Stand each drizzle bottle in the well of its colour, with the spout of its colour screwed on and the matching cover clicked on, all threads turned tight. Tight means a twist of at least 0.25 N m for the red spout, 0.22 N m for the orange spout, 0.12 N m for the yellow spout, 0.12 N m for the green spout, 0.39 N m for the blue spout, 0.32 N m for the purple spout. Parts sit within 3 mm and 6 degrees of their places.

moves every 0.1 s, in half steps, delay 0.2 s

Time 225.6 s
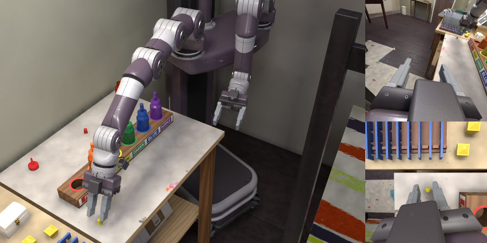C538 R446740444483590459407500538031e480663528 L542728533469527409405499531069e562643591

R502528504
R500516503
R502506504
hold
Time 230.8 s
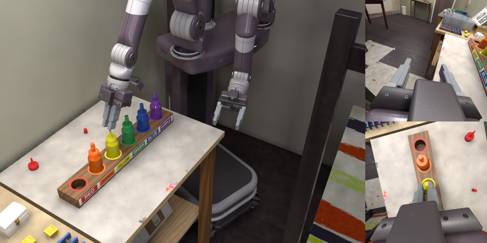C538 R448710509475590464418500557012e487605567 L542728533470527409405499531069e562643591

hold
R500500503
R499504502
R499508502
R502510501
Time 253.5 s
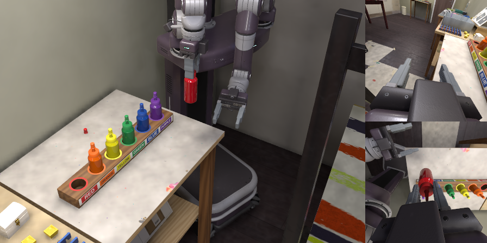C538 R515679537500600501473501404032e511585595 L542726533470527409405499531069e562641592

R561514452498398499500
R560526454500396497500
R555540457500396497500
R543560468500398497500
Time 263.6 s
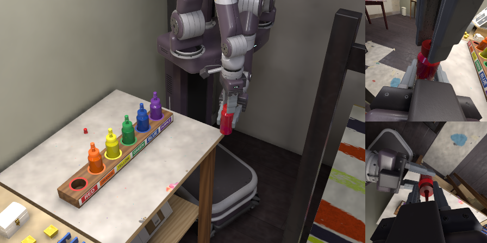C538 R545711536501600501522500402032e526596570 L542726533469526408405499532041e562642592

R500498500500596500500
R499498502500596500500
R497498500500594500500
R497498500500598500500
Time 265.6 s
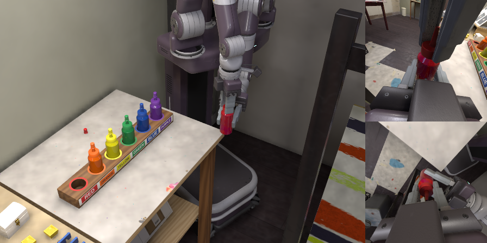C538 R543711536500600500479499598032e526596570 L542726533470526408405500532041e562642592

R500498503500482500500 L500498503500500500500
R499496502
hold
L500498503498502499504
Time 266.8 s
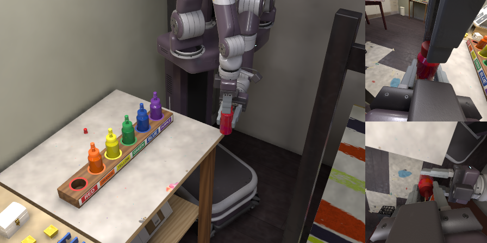C538 R543711536500600500513500599032e526596570 L542726533468526409406500533041e563642592

hold
hold
R500498503500502500513
hold
hold
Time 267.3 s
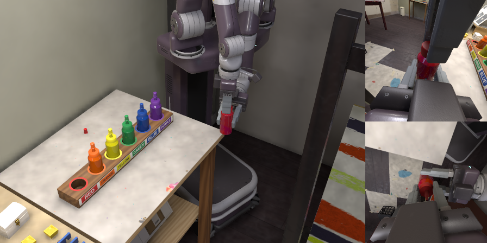C538 R543711536500600500514500599032e526596570 L542726533468526409406500533041e563642592

hold
hold
R500496503500498506500
R500496503501494514500
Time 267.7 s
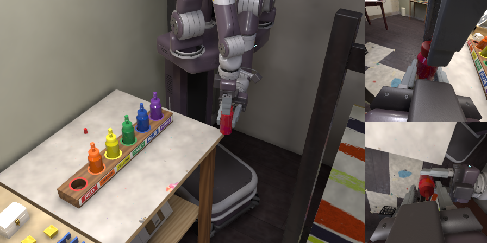C538 R543711536500600500514500599045e526596570 L542726533469526409405500532041e562642592

R502496501502490523500
R500494503503486531500
R500494503503488531500
R500494500501490524500
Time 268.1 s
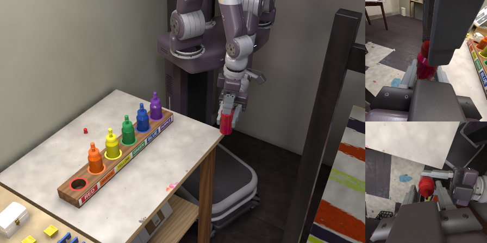C538 R543711536487599501509500600045e528597570 L542726533469526409405500532041e562642592

R500496500500494513500
R500498503499498504460
R499498504500500500460
R500498503500500500490
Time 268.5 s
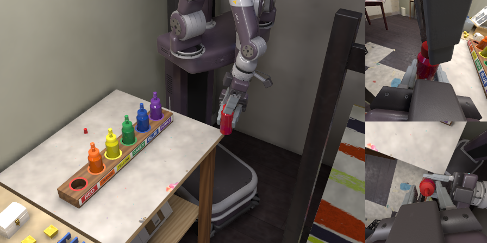C538 R543710536472596501503500600040e534599568 L542726533469526409405500532041e562642592

R500498503500500500490
R502498501500500500490 L500498503499500502527
R500498503
hold
hold
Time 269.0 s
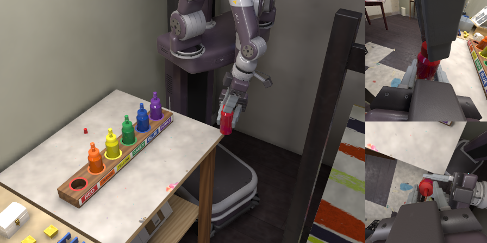C538 R543710536472596501503500600032e534600568 L542726533469526409405500532066e562642592

hold
R500498497500502500500
R495498488500504500500
R489498472500508500500
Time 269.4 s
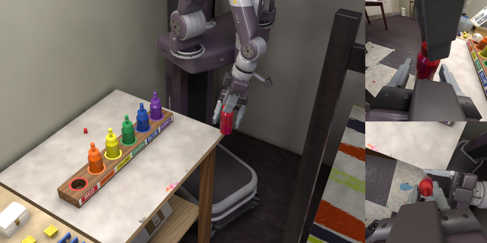C538 R543710536472596501503500600032e534600568 L542726533469526408405500532068e562642592

R484498457500514500500
R477498447497516500500
R471498441497514500500
R455498436500506497500
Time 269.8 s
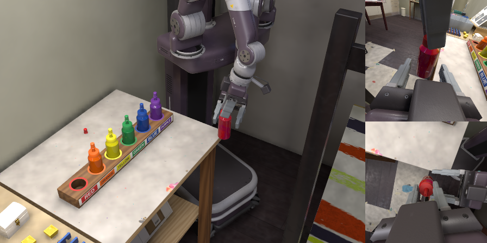C538 R540710528473596504511499599032e533601564 L542726533469526408405500532068e562642592

R434496433502498494500
R418496433502488491500
R411496438501478490500
R411494441499472492500
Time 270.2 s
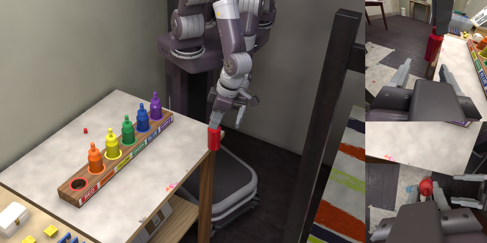C538 R528710513476597506513497599032e528604555 L542726533469526409405500532068e562642592

R407494439498468493500
R407494442498468493500
R405494445497466495500
R401494450495464496500
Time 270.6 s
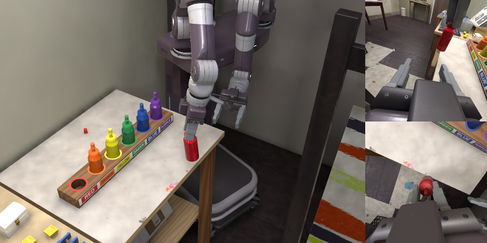C538 R509710499483599503492496600032e515606549 L542726533469526408405500532068e562642592

R397494454496464499500 L500502503
R395494460494464500500
R394492465494464500500
R393492472493462502500
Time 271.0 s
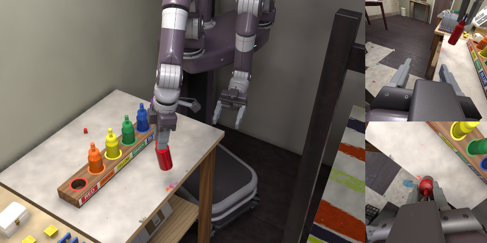C538 R484709486487599495463499593032e500611544 L542726533469526409405500532068e562643592

R392494476493462505500
R389494482494462508500
R387494485494462508500
R388492489492462509500
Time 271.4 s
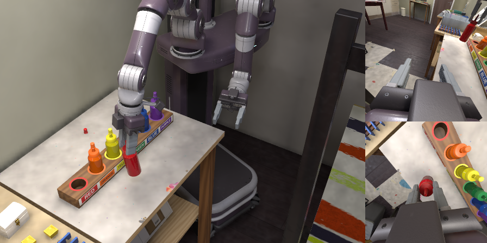C538 R463708480488599489441502581032e491615543 L542726533469526408405500532068e562642592

R387492491494462510500
R393498490495470512500
R403506491497480510500
R431510494
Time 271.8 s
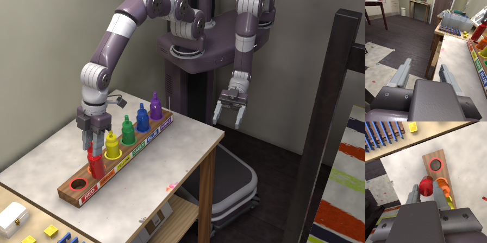C538 R436707476486597480420501559032e475623543 L542726533469526408405500532068e562642592

R464514499
R489510501
hold
hold
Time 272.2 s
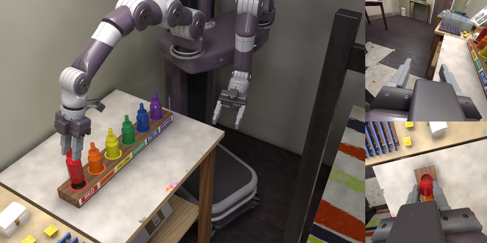C538 R426710475485597479417499556032e470629542 L542726533469526408405500532068e562642592

hold
R502502501497500500500
R503508500
R504510498497500500500
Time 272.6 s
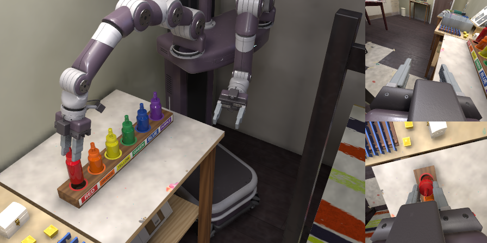C538 R426711475484596478417500556032e470629542 L542726533469526408405500532068e562642592

R506510500497498500500
R504512501
R503512503
R500508503
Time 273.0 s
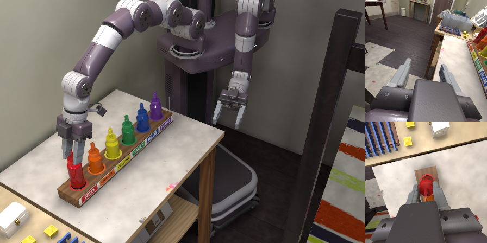C538 R426713474484596476417500556032e470630542 L542726533469526408405500532068e562642592

hold
hold
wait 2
R503506503
R503516503
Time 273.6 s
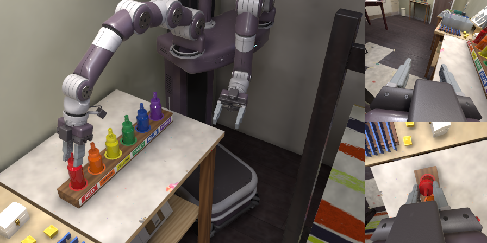C538 R426715474485596476417500556032e470631541 L542726533469526408405500532068e562642592

R500524503
R500524503
R500518503
R500510503
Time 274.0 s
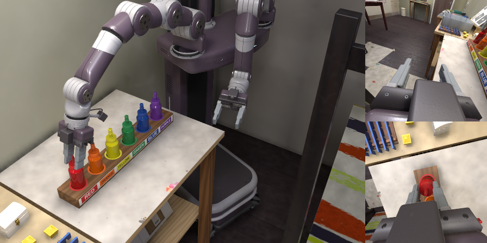C538 R427719474485596477417500556032e469633541 L542726533469526408405500532068e562642592

R502506504
R502502501500500500515
R502502501
L500500500
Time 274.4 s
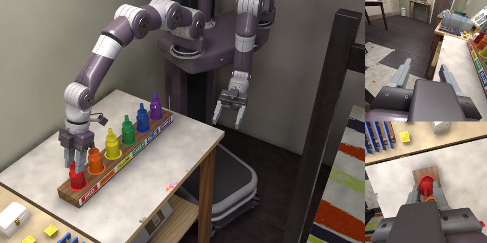C538 R426722474484596476417500556032e469635540 L542726533469525408405500532068e562642592

hold
R502494504
R502488504
R500478503
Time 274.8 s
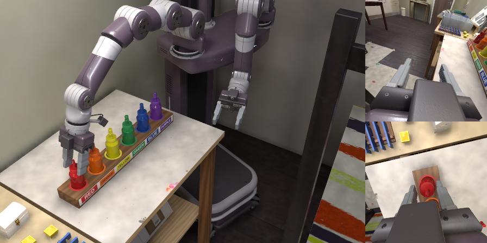C538 R426723474485596477417500556047e469635540 L542727533469526408405500532068e562643592

R500460503
R499444507500502500484
R498438524500504500500
R495448549500506500500
